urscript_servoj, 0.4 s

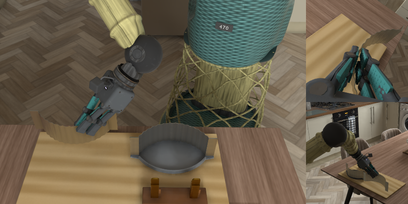R joints 131 29 43 115 75 75 124, 767 -206 107, 49 -45 -74, -68 -73 -1, 7. Torso joints 457. Camera 1210 147 710, -67 -27 -69, -39 92 2
servoj([2.2873, 0.5050, 0.7454, 2.0144, 1.3060, 1.3083, 2.1712])
rq_move(240)
set_torso([0.457])

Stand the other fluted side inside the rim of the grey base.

servoj([2.3080, 0.5073, 0.7520, 2.0116, 1.3261, 1.3182, 2.1496])
rq_move(255)
